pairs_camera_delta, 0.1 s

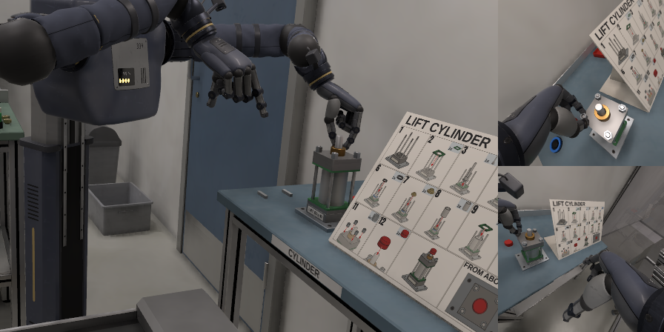R -22 -111 1063, 5 88 47, 85 21 -49, 72, tips 15 -12 123, 15 106 124, 6 44 74, -10 40 66, -21 39 60. L 204 -51 1251, -11 99 5, -99 -11 5, 1, tips 15 -35 124, 17 -58 125, 7 -45 63, -10 -41 57, -22 -41 51. Base. Camera 427, 9 -96 -26

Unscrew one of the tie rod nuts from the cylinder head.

R: position x=+0 y=+0 z=+0 grip=-1 thumb thumb_x=+0 thumb_y=+0 thumb_z=+0 index index_x=+0 index_y=+0 index_z=+0 middle middle_x=+0 middle_y=+0 middle_z=+1 ring ring_x=+0 ring_y=+0 ring_z=+0 little little_x=+0 little_y=+0 little_z=+1 | L: position x=+1 y=-3 z=-1 rotation rx=-0.5 ry=+5.3 rz=+1.4 grip=-1 thumb thumb_x=+2 thumb_y=-13 thumb_z=-4 index index_x=+1 index_y=+14 index_z=-5 middle middle_x=+0 middle_y=+0 middle_z=+0 ring ring_x=+0 ring_y=-1 ring_z=-1 little little_x=+1 little_y=+1 little_z=+0 | base forward=+0 left=+0 turn_left=+0.0
